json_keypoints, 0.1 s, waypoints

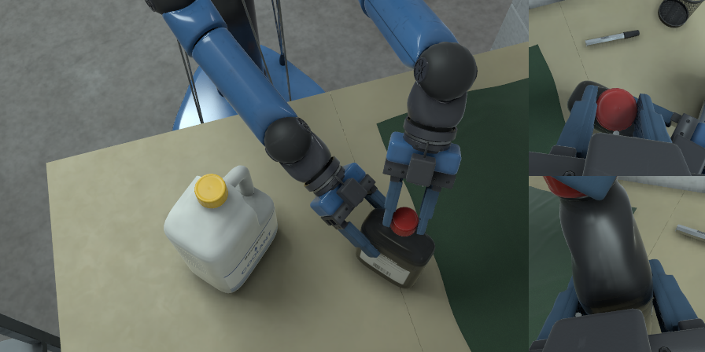R 770 128 118, 72 52 -47, 58 -81 -1, 59. L 789 143 224, 56 -33 -76, -50 -86 0, 38. Camera 1040 -67 1006, -43 3 -90, 24 97 -8
{"right": {"points": [684.4, 65.6, 173.6, 747.4, 159.9, 117.8, 793.6, 95.4, 117.4]}, "left": {"points": [721.9, 182.6, 315.3, 774.3, 118.2, 223.9, 803.6, 168.4, 223.9]}}

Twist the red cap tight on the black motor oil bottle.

{"right": {"points": [684.4, 65.3, 171.7, 750.4, 156.0, 116.7, 791.1, 99.8, 116.5]}, "left": {"points": [735.7, 197.8, 315.4, 772.3, 125.7, 223.4, 807.4, 159.9, 223.6]}}
